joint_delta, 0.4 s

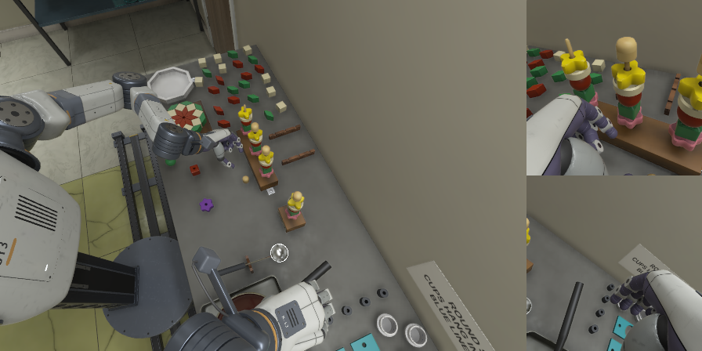R joints 100 52 -81 107 -104 78 -135, 574 -199 278, 0 0 -100, 98 20 0, 70, tips 15 5 124, 21 89 126, 4 90 126, -12 90 121, -28 92 108. L joints 40 50 -52 130 17 -101 121, 518 224 91, 41 -27 -87, -55 -83 0, 29, tips 15 -16 124, 15 -77 126, 6 -44 74, -10 -40 66, -22 -39 59. Torso joints 666. Camera 536 -194 773, 7 44 -89, 98 -18 -1

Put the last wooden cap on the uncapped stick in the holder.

R500500500500501500500501t500500501i500500500m500500500r500500500l500500500 L475437440442400544549499t500500500i500500500m500500499r500500500l501500500
